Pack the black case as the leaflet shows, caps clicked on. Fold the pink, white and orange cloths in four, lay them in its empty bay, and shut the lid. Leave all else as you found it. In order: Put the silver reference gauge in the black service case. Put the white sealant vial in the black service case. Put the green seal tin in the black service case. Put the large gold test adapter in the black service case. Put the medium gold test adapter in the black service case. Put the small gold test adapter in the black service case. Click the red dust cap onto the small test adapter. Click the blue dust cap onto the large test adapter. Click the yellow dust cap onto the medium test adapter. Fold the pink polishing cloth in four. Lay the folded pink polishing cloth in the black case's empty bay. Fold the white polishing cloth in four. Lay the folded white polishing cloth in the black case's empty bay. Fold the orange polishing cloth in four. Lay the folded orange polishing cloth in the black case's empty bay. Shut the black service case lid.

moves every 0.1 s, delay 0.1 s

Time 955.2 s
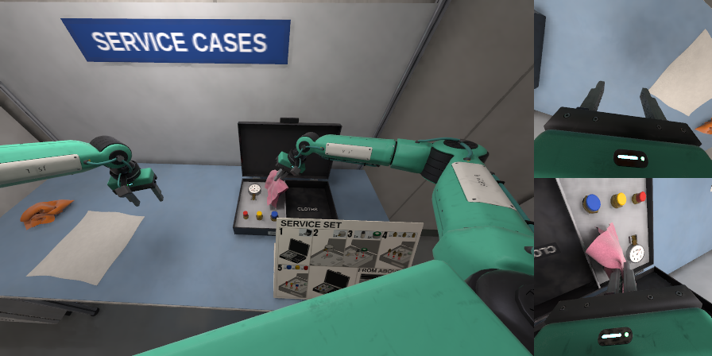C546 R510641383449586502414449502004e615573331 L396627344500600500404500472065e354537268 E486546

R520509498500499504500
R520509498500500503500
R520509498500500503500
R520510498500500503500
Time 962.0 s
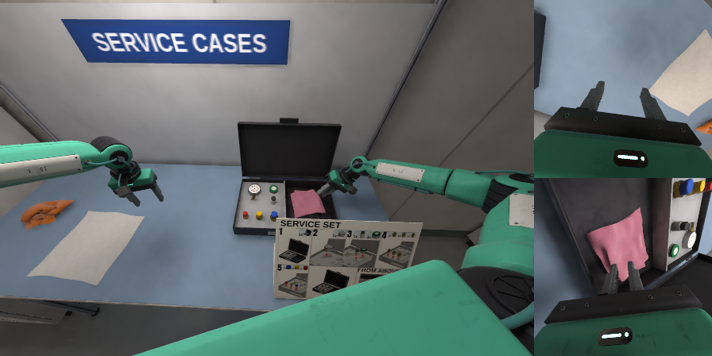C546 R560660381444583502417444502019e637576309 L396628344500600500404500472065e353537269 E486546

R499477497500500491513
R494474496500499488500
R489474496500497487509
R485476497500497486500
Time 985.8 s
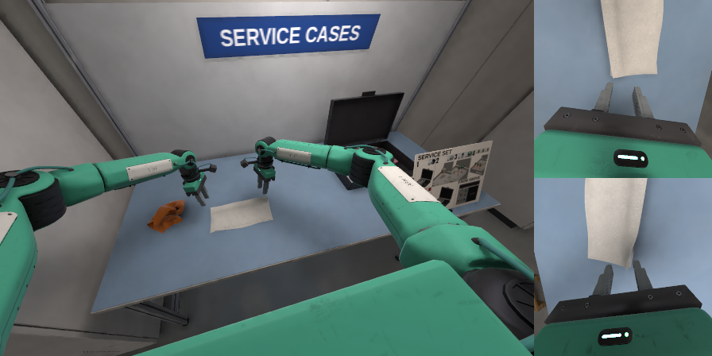C546 R492659384489597480446511584042e573586345 L431659368519597486496487401040e382569300 E486546

R494489496506488508505 L492487496511510495500e479493484
R494491496505486504500 L490488495508511498500e486497490
R495492495504485500505 L488489494504514501500e492495493
R495492494503484499500 L487488494502515502500
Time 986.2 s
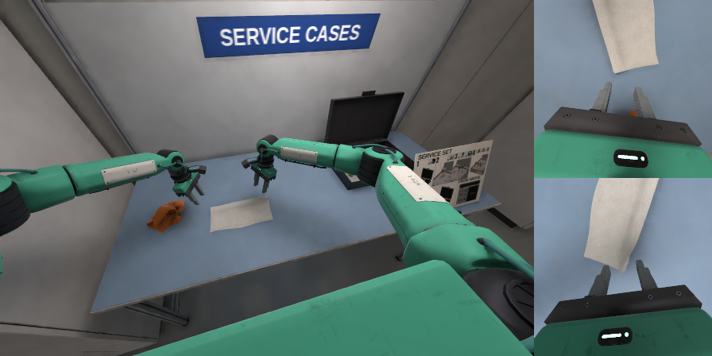C546 R489654383484598486428498570052e578584344 L426653367522597496476502403040e371564293 E486546

R495492495503484499506 L486488495502515503503
R495493495503484499500 L485489495502515503500
R494492495503484499505 L485489495502516503504
R494493495503483498500 L485489495502516503500
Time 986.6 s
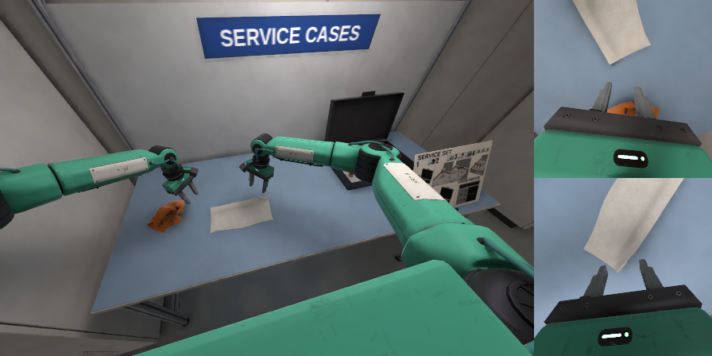C546 R486651381489598487413497550063e575582345 L419649365517598495454503411040e369561290 E486546

R494493495504484498506 L485489495502515503505
R494493495504484499500 L485489495502515503500
R494493495503484499505 L486489495502515504500
R494493495503484499500 L485489495502515504500
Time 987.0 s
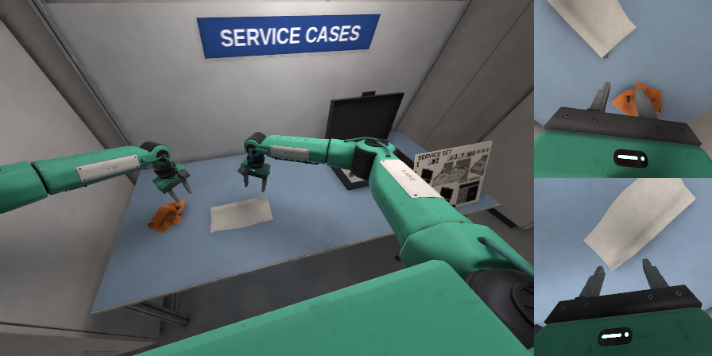C546 R484649379494599490404497526074e572580347 L413645363511599495434503425045e366558287 E486546

R493493495503484499505 L485489496502515503500
R493493495504484499500 L485489495502515503500
R493493495504484499506 L485489495502515503503
R494493495503483499500 L486489496502515503500
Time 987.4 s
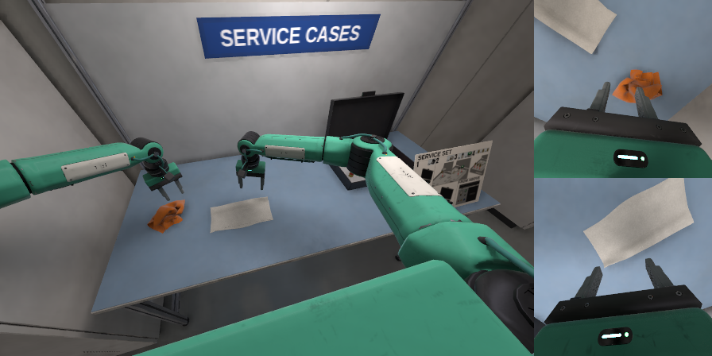C546 R481647377497600494400497504085e569578347 L406641362506600496420502440045e363556285 E486546

R494493496503484499504 L486489496503515503500e496492495
R495493496503486499500 L487490496502514503500
R496494496503488499500 L489492496501512502500
R497496497502491499500 L493494497501508502500
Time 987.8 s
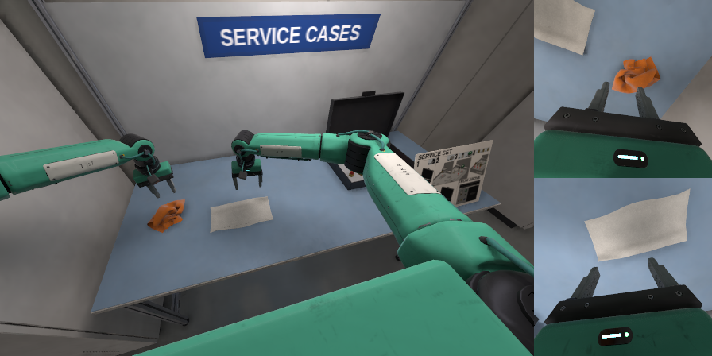C546 R478643376499600498402499481089e567576348 L400636360501600499409501459048e361552281 E486546

R498498498501495499500 L496496498501505501500
L499497499
R501499499500499500500
hold
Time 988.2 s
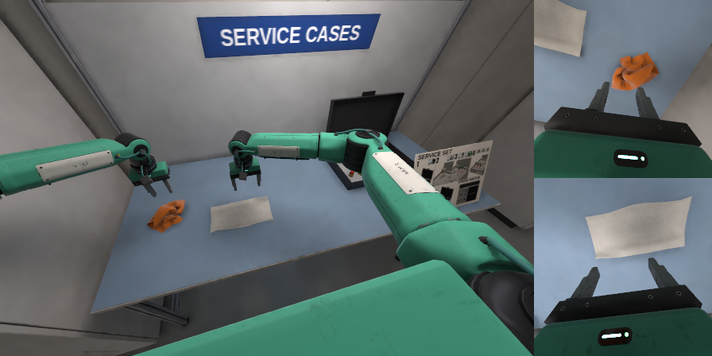C546 R477643376501600500403501474089e565575348 L398635360501600500406500465048e359551280 E486546

hold
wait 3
R502499499 L502499499
hold
hold
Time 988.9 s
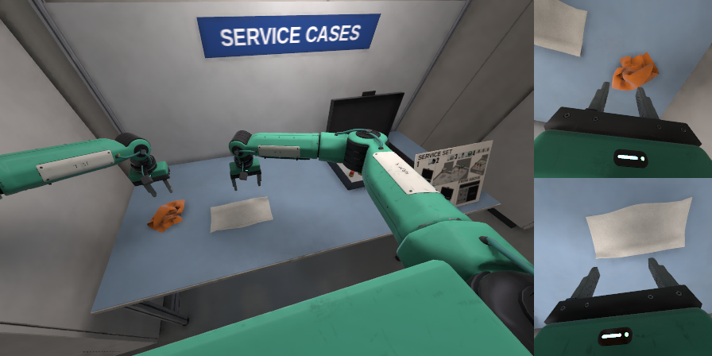C546 R477643376501600500403500474089e566575348 L399635360501600500406500465048e359551280 E486546

hold
R499502498
R498506496
R495513493500501500500
R493520491
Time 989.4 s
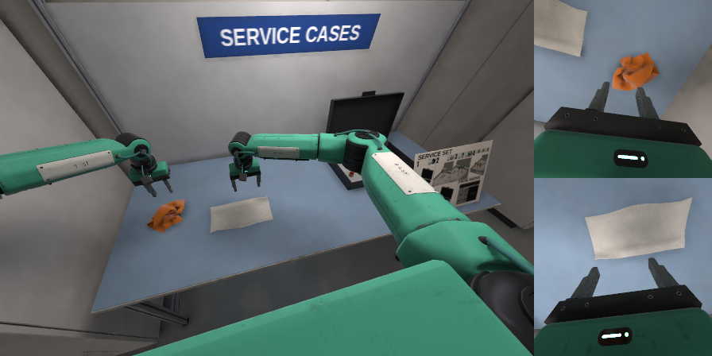C546 R476645375501600500403500474089e564576348 L399635360501600500406500465048e359551280 E486546

R491525489501501501500
R489527488501501501497
R489529486500501500500
R490528487500501500500
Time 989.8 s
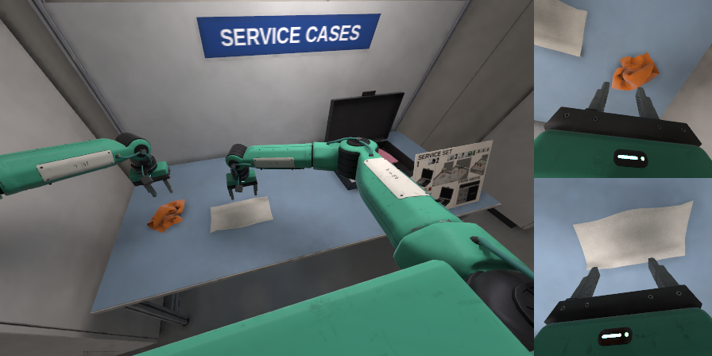C546 R472655371500600500403500476088e561581347 L399635360501600500406500465048e359551280 E486546

R492530489
R494531492500501501500
R497529495
R500524498
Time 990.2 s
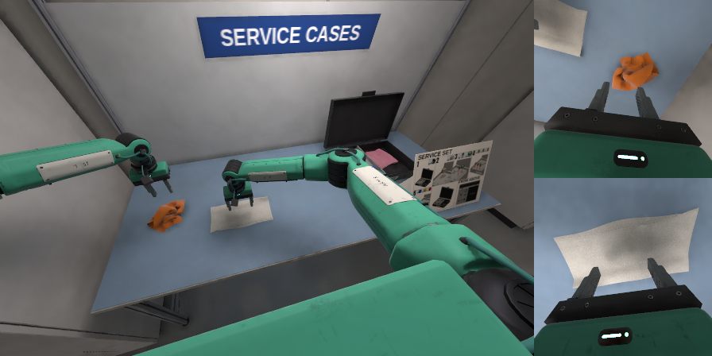C546 R468669366500600500403500477086e556589345 L399635360501600500406500465048e360551280 E486546

R501516499501500500500
R501510499
R501504499
hold
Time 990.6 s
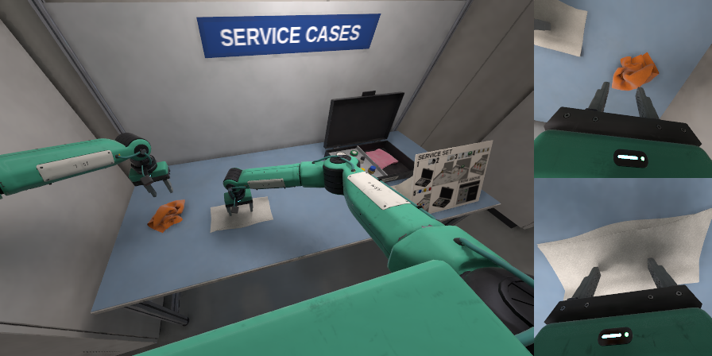C546 R468678366500600500403500477086e554593344 L399635360501600500406500465048e359551280 E486546

hold
hold
R501499500
R501501500
R501502499
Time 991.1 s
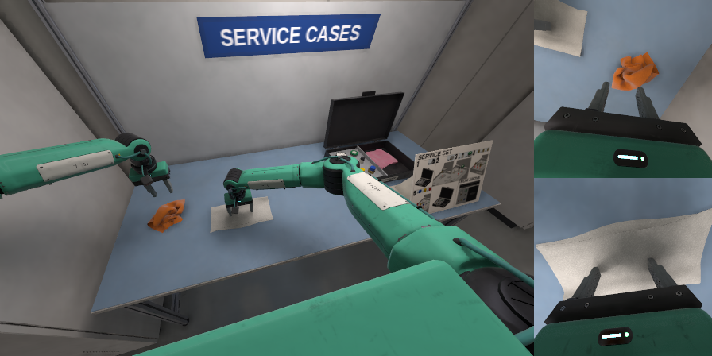C546 R468678366500600500403500477086e554593344 L399635360501600500406500465048e359551280 E486546

R501502499
R501502499
R501503499
R501502499
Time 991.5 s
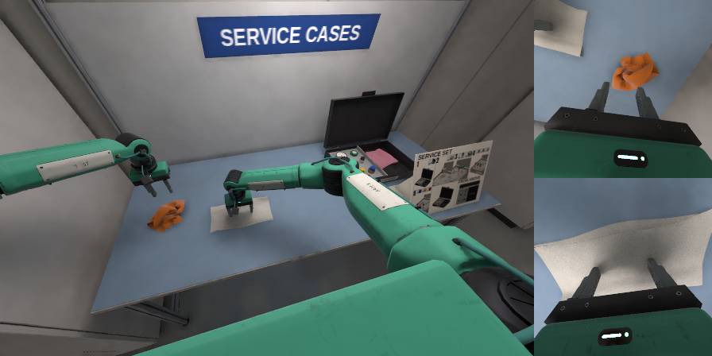C546 R468679366500600500403500477086e553594343 L399635360501600500406500465048e359551280 E486546

R501502499
R502502499500500500492
R502502499
hold
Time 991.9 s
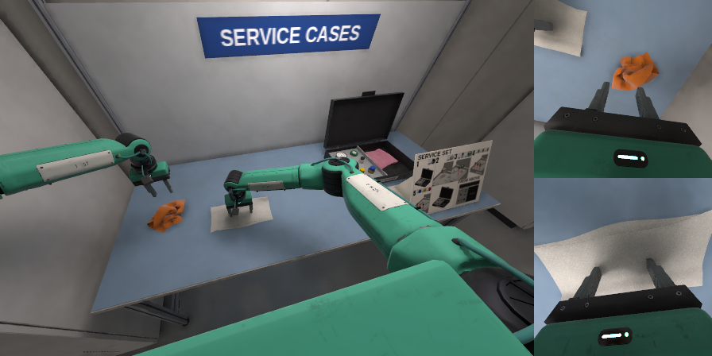C546 R468680366499600500403499477078e553594343 L399635360501600500406500465048e359551280 E486546

hold
R502503499500500500490
R502503499500500500490
R502502499500500499503
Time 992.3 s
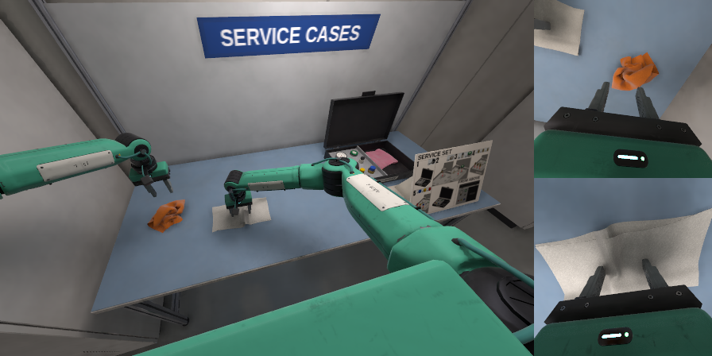C546 R468680366499600500403499477068e554594343 L399635360501600500406500465048e359551280 E486546

hold
R502503499500500500490
R502503499500500500490
R502503499500500499495
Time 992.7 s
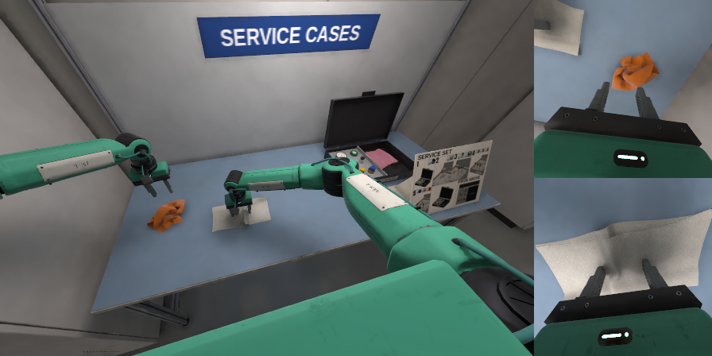C546 R468680366499600500403499477061e554594343 L399635360501600500406500465048e359551280 E486546

R502502499
R502502499500500500493
hold
R502503499
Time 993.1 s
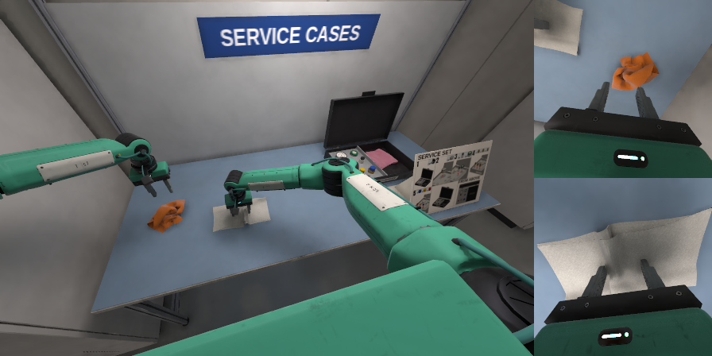C546 R468680366499600500403499477056e554594343 L399635360501600500406500465048e359551280 E486546

hold
R502503499500500499493
hold
hold
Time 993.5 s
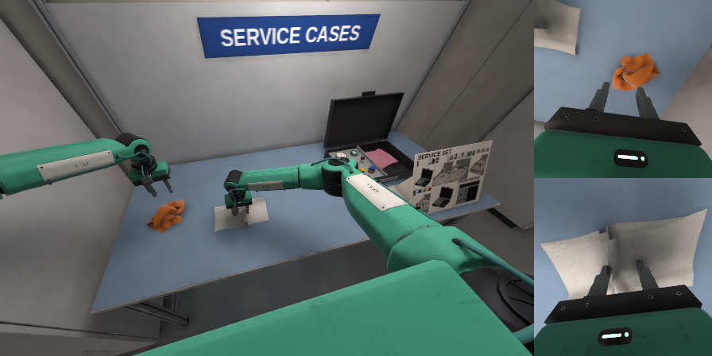C546 R468680366500600500403500477049e553594343 L399635360501600500406500465048e359551280 E486546

R502502499500500500500
R502502499500500500492
hold
R502503499
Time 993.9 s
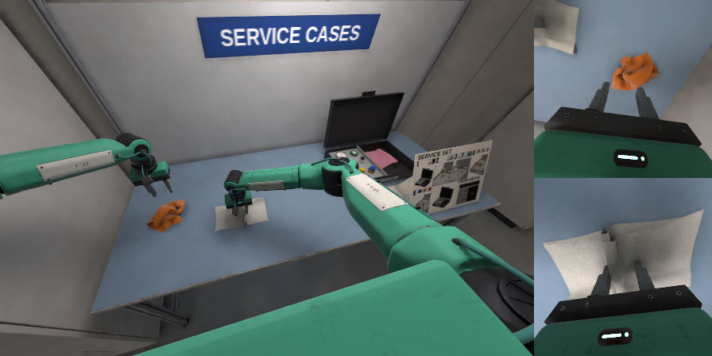C546 R468680366499600500403499477041e553594343 L399635360501600500406500465048e359551280 E486546

hold
R502503499500500500493
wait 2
R502502499
R502502499500500499493
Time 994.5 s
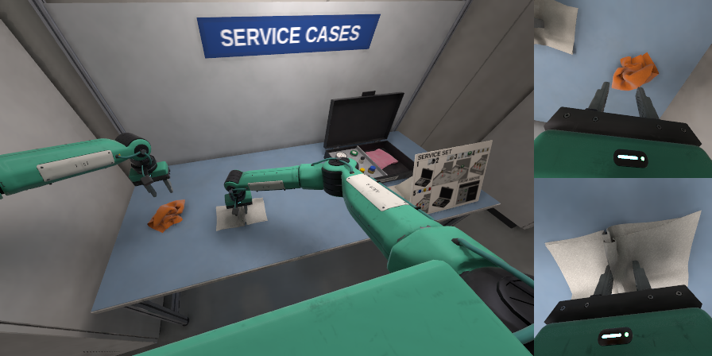C546 R468680366499600500403499477034e553594343 L399635360501600500406500465048e359551280 E486546

R502503499
hold
hold
R502503499500500500493
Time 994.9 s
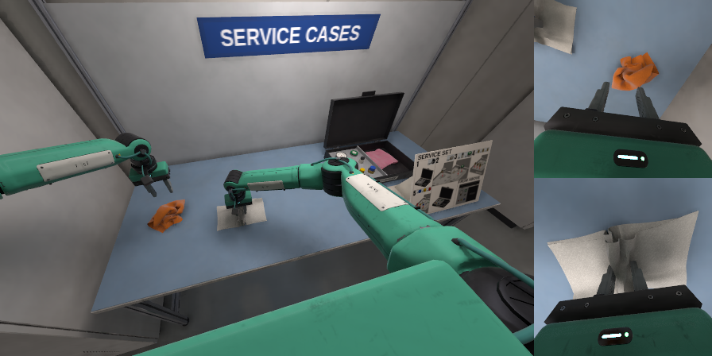C546 R468680366500600500403500477027e553594343 L399635360501600500406500465048e359551280 E486546

hold
hold
hold
R502502499500500500492
hold
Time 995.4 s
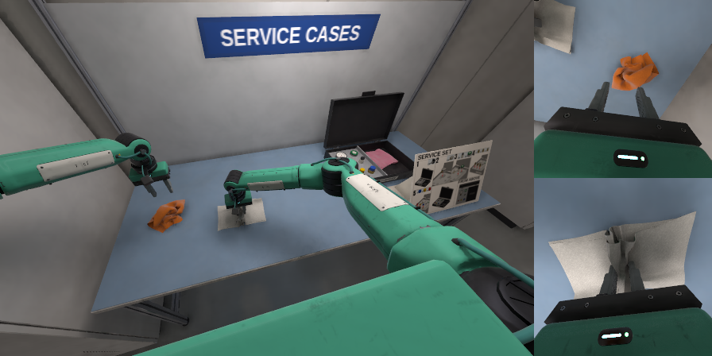C546 R467680366499600500403499477014e553594343 L399635360501600500406500465048e359551280 E486546

R502503499
hold
R502503499500500499494
hold
R502503499
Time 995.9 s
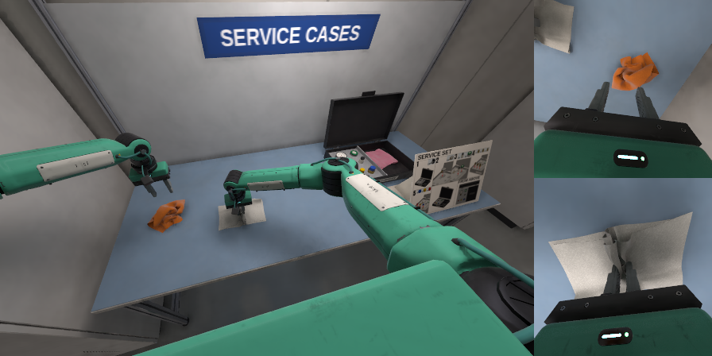C546 R467680366500600500403500477011e553594343 L399635360501600500406500465048e359551280 E486546

hold
R503503499500500500494
hold
R502504499500500500495
R502504499
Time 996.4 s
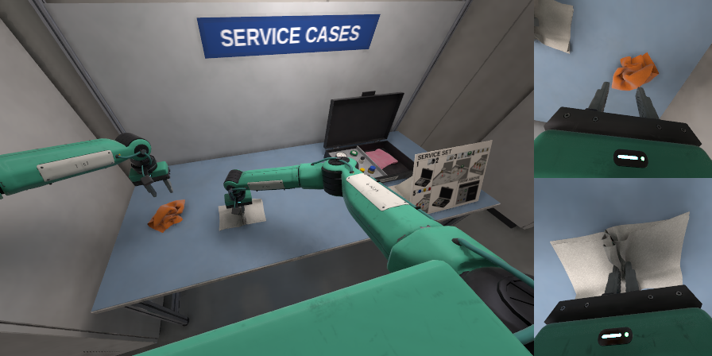C546 R467679367499600500403499477006e553594344 L399635360501600500406500465048e359551280 E486546

R502503499
hold
hold
R502502499500500500490
hold
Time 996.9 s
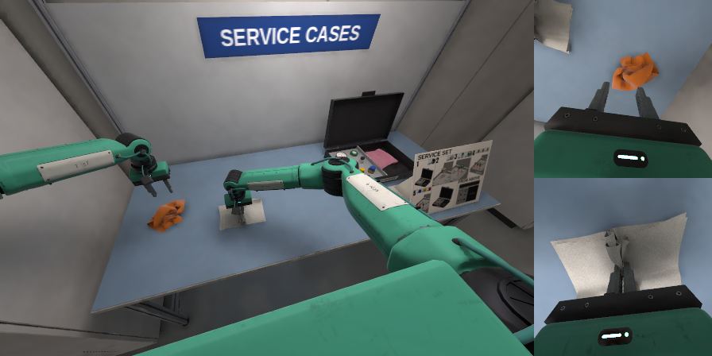C546 R468679366499600500403499477004e553594343 L399635360501600500406500465048e360551280 E486546

hold
R502499499
R502495499
R502487500
R502478499
R501473499
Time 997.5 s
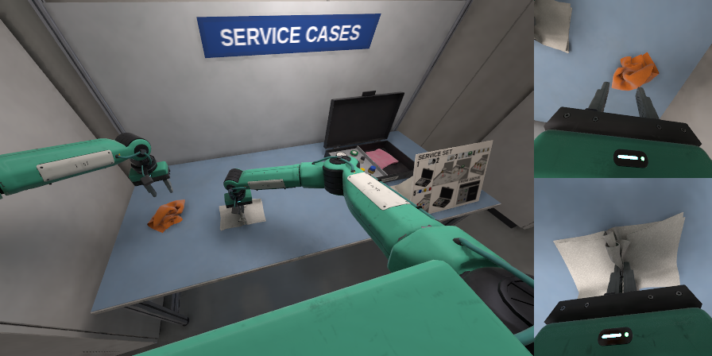C546 R468675366500600500403500477004e555591344 L399635360501600499406500465048e360551280 E486546

R501471499500500499500
R502469500
R502469500
R503469501499501500500
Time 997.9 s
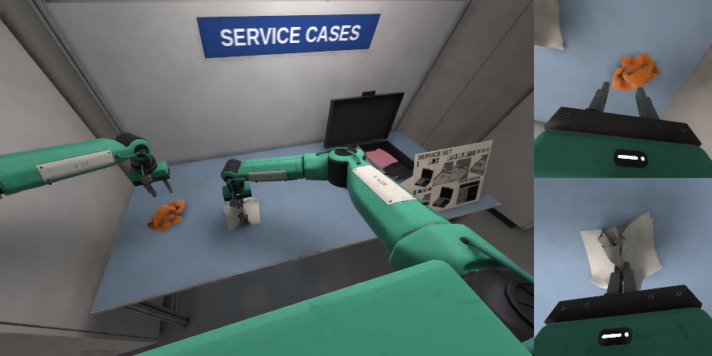C546 R468663366500600501403500477004e557584346 L399635360501600500406500465048e360551280 E486546

R503470501499502500500
R503470502500502500500
R503470502500502500500
R503469503500502500500
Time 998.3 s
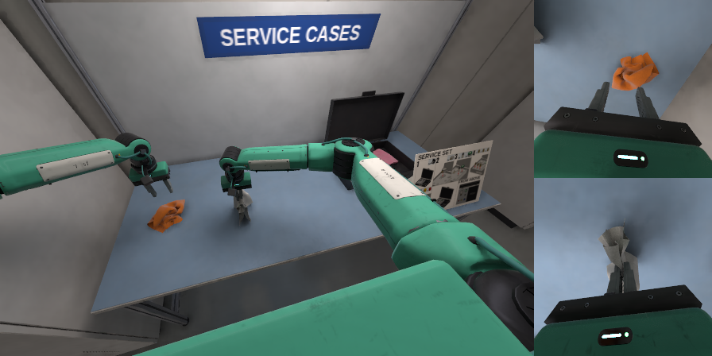C546 R469650367500600500402500480004e559578348 L399635360501600500406500465048e359551280 E486546

R503470502500502500500
R503472502500502500500
R503477501500502500500
R503484500
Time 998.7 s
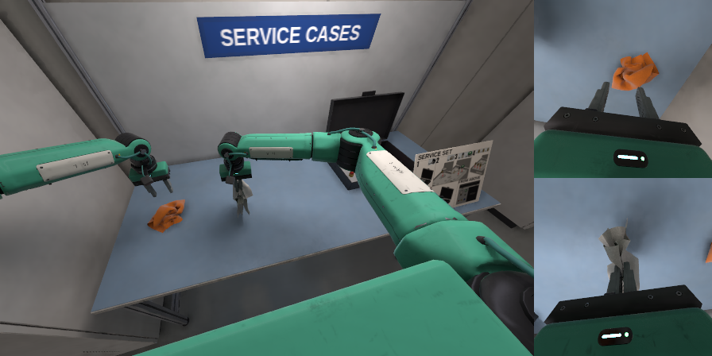C546 R470637369500600500401500483004e561572349 L399635360501600500406500465048e359551280 E486546

R502490500500501500500
R501494500
hold
hold
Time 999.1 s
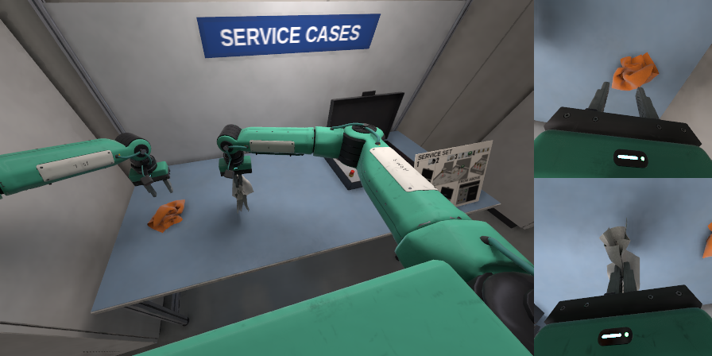C546 R470634369500600500401500484004e561571349 L399635360501600500406500465048e359551280 E486546

hold
hold
hold
hold
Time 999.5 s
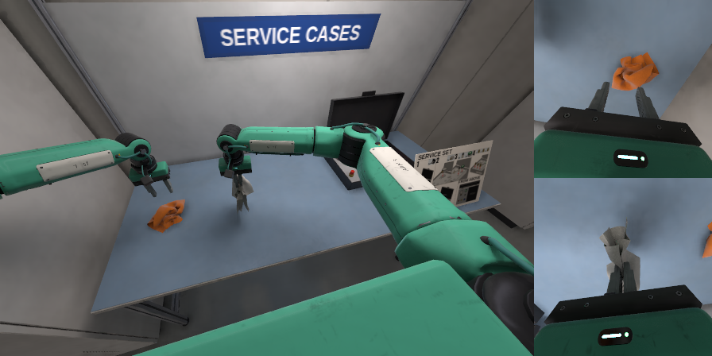C546 R470634369500600500401500484004e561571349 L399635360501600500406500465048e359551280 E486546

hold
hold
B500498500
B500493502
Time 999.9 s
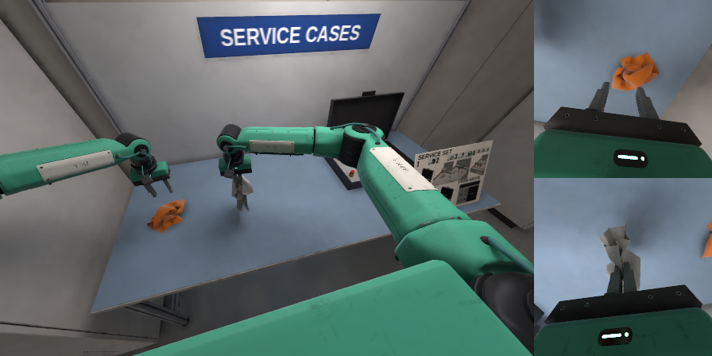C546 R470634369500600500401500484004e561571349 L399635360501600500406500465048e360551280 E486546

B500486503
B500480504
B500475505
B501470506
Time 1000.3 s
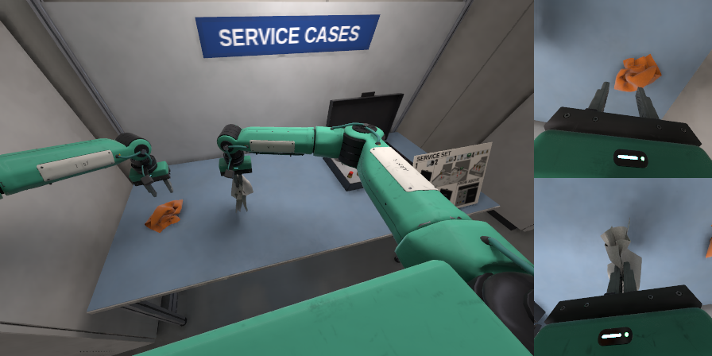C546 R471634369501600500401501484004e562571349 L399635360501600500406501465048e361551280 E486546

B501464507
B501459509
B501454510
B501450510
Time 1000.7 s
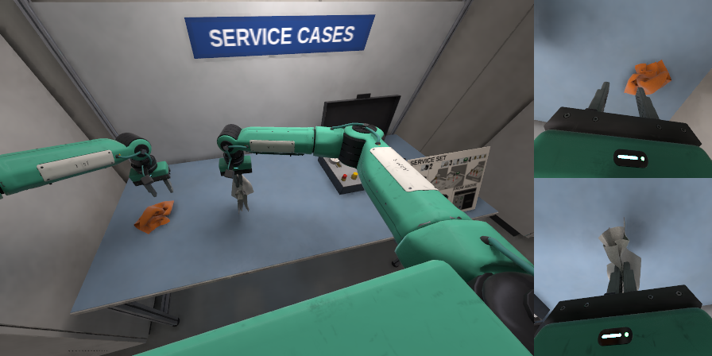C546 R471634369501600500401501484004e564571350 L399635360501600500406500465048e363551280 E486546

B501446511
B501442512
B501438513
B501435513
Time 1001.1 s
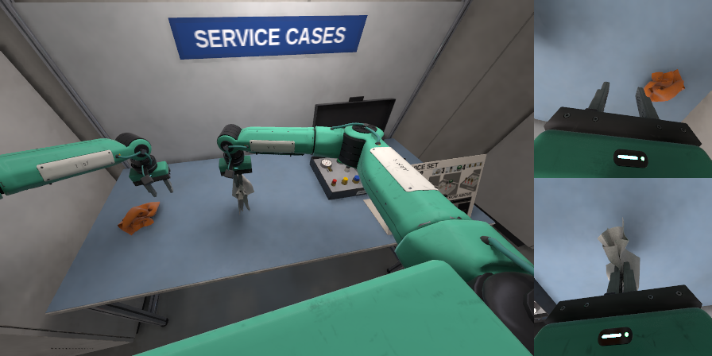C546 R471634369501600500401500484004e564571351 L399635360501600500406500465048e363551280 E486546

B501433513
B502431514
B502429515
B502428515
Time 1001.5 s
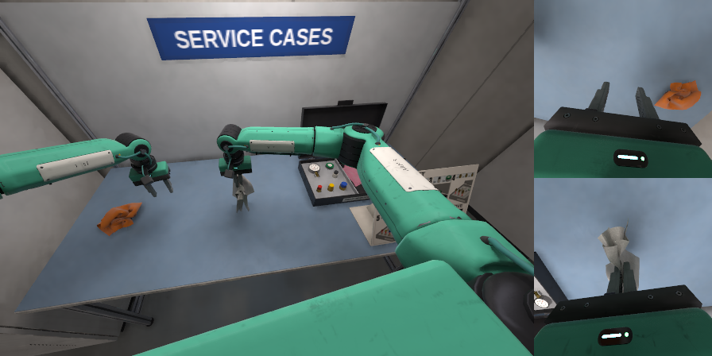C546 R470634369500600500401500484004e564571351 L399635360501600500406500465048e363551280 E486546

B501427515
B501427515
R502499499 B502428515
B502428515
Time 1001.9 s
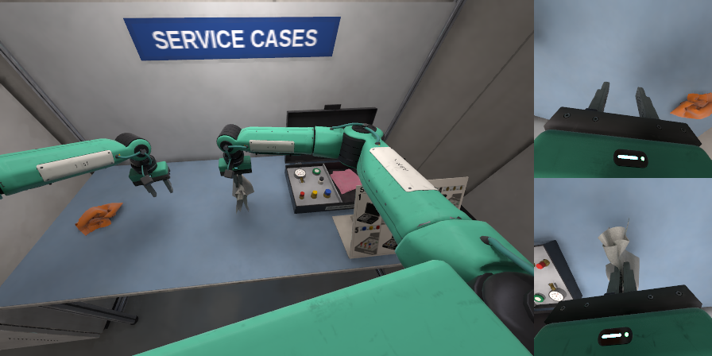C546 R470634369500600500401500484004e564571351 L399635360501600500406500465048e363551280 E486546

B501429515
B501432514
B502434513
B502436513
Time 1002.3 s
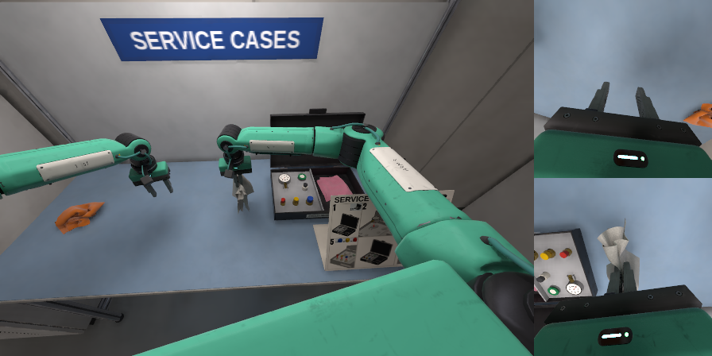C546 R470634369500600500401500484004e564571350 L399635360500600500406500465048e362551280 E486546

B501439513
B501443512
B501446511
B501451510
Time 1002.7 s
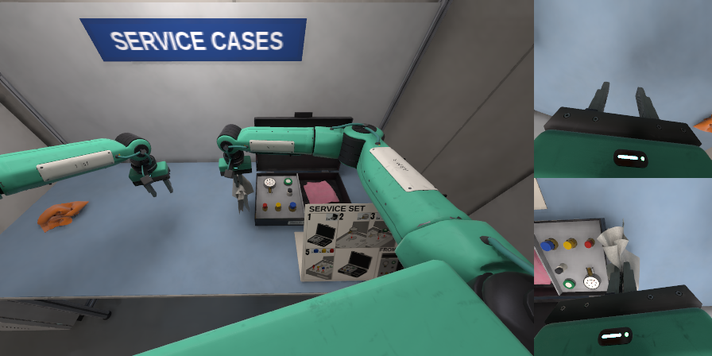C546 R470634369500600500401500484004e563571350 L399635360500600499406500465048e362551280 E486546

B501455509
B501460508
B500465507
B500471506
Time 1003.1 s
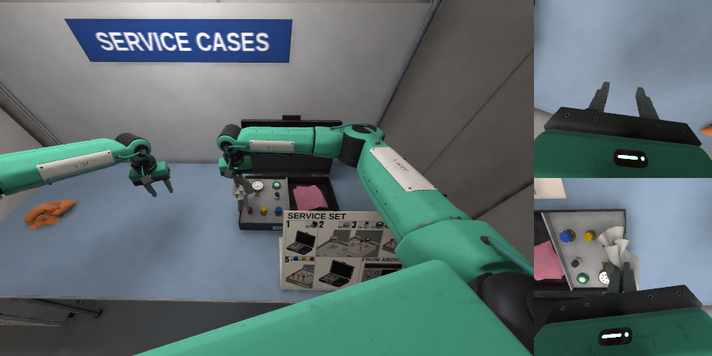C546 R470634369500600500401500484004e562571349 L398635360500600499406500465048e360551280 E486546

B500476505
B500482504
B500488503
B501494501
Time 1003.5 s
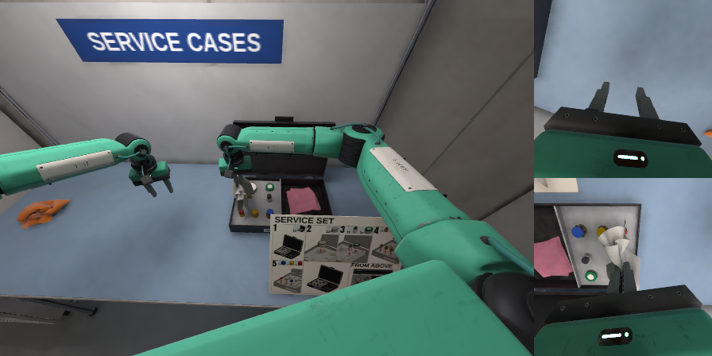C546 R470634369500600500401500484004e561571349 L398635360500600499406500465048e359551280 E486546

hold
hold
hold
hold
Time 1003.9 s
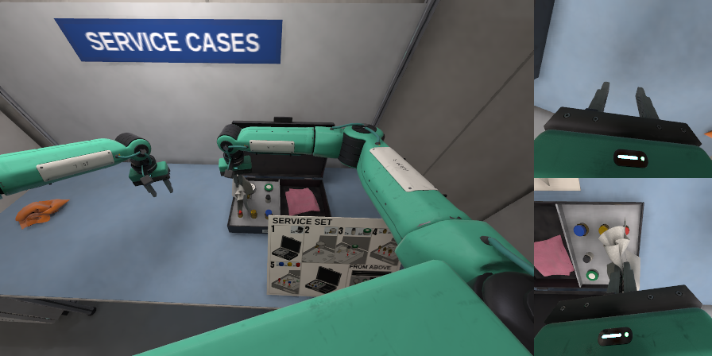C546 R470634369500600500401500484004e561571349 L399635360501600499406500465048e359551280 E486546

hold
hold
hold
hold
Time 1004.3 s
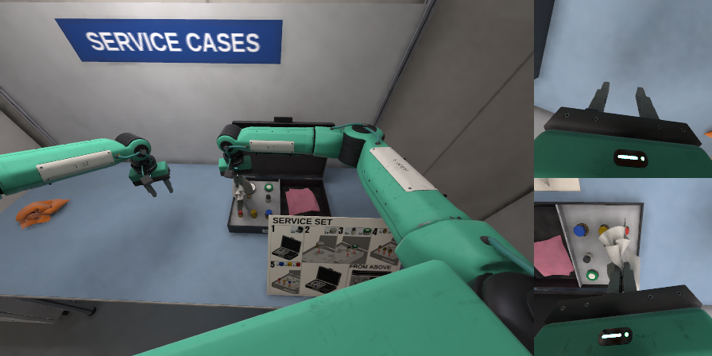C546 R470634369500600500401500484004e561571349 L399635360501600500406500465048e359551280 E486546

hold
hold
hold
R501500501500500502500
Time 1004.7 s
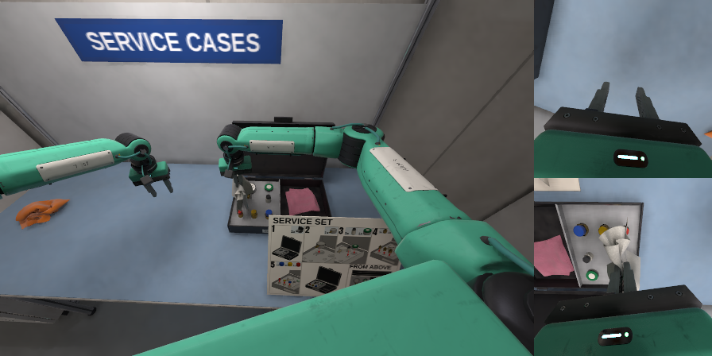C546 R470634369500600500401500484004e561571349 L399635360501600500406500465048e359551280 E486546

R502501503500501503500
R502502507500502506500
R502503511499503509500
R503505513499503511500
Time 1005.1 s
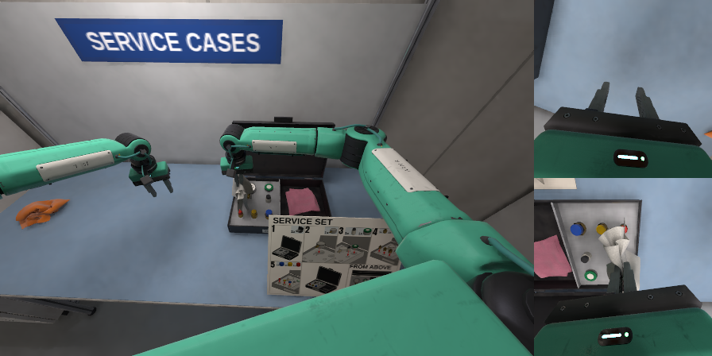C546 R470635372494600500401494487004e565573349 L399635360501600500406500465048e360551280 E486546

R504505514499503512500
R505505514499504513500
R506506512499504513500
R509508511500504513500
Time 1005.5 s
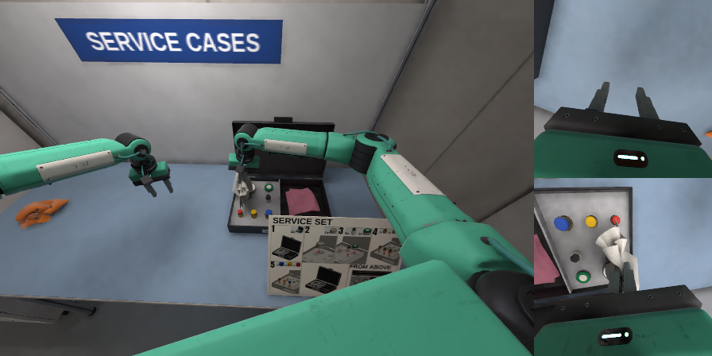C546 R472637378476597498403476493004e574579347 L399635360501600500406500465048e359551280 E486546

R513510509500503512500
R516511506500503511500
R517510504500503511500
R518510503500503510500
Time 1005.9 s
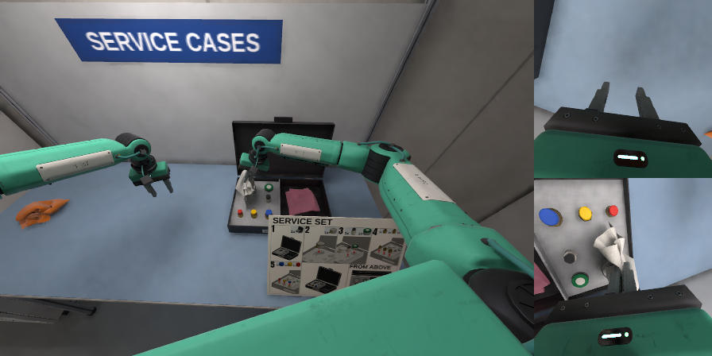C546 R477642382459591500409459497004e586585342 L399635360501600500406500465048e359551280 E486546

R519509502500503510500
R519508501500502509500
R520507501500502508500
R521506501499501505500
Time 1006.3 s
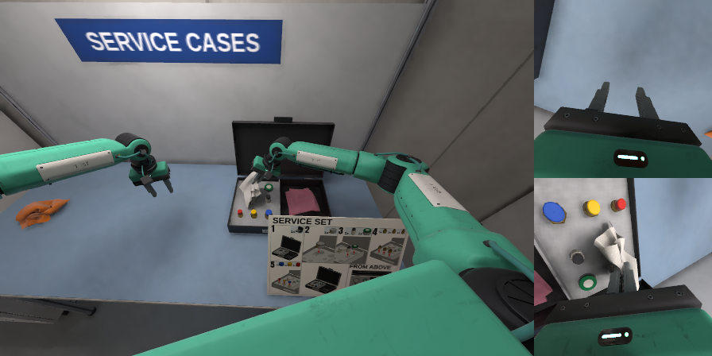C546 R484646383448586501414448500004e595589338 L399635360501600500406500465048e359551280 E486546

R523506500500500502500
R523504499500500502500
R523503498
R523502498500500501500
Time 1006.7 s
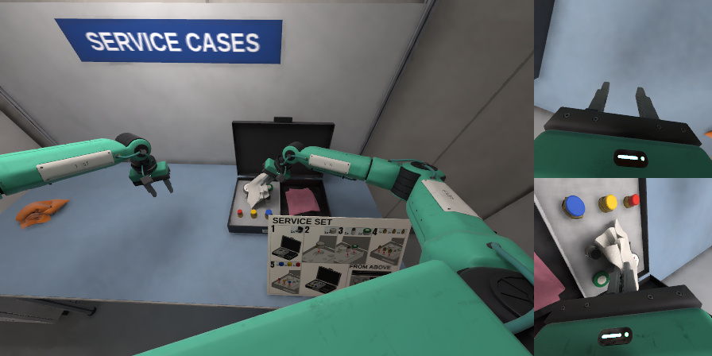C546 R494648384444583501417444501004e603591333 L399635360501600500406500465048e359551280 E486546

R522503498500500501500
R523503498500500501500
R523502498500500501500
R523501498
